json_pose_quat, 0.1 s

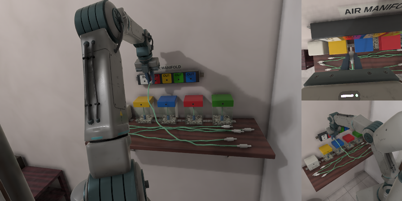R 585 282 253, 32 12 -94, 35 -94 0, 13. Camera -108 -260 459, 73 59 -33, 59 -80 -12
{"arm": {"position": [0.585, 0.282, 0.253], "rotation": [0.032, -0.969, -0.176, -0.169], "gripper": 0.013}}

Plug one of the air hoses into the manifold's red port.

{"arm": {"position": [0.589, 0.281, 0.246], "gripper": 0.000}}
